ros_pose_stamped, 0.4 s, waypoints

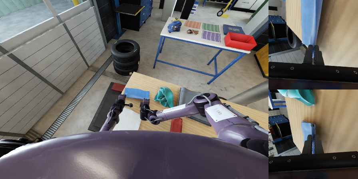R 472 -105 838, 78 -16 -60, -59 12 -80, 5. L 511 87 838, 78 -16 -61, -59 12 -80, 4. Base. Head 0 58. Camera 124 0 1581, 53 0 -85, 0 -100 0
right_pose: {position: {x: 0.4719, y: -0.1047, z: 0.8377}, orientation: {x: -0.568, y: 0.692, z: -0.345, w: 0.283}}
right_gripper: {position: 0.0054}
left_pose: {position: {x: 0.5114, y: 0.0869, z: 0.8379}, orientation: {x: -0.566, y: 0.695, z: -0.344, w: 0.281}}
left_gripper: {position: 0.0041}
base: {forward: 0.0000, left: 0.0000, turn_left: 0.000}
head: {pan: 0.001, tilt: 1.011}

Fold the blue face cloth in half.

right_pose: {position: {x: 0.4604, y: -0.1022, z: 0.8221}, orientation: {x: -0.564, y: 0.685, z: -0.357, w: 0.291}}
right_gripper: {position: 0.0070}
left_pose: {position: {x: 0.5006, y: 0.0893, z: 0.8223}, orientation: {x: -0.560, y: 0.688, z: -0.357, w: 0.292}}
left_gripper: {position: 0.0000}
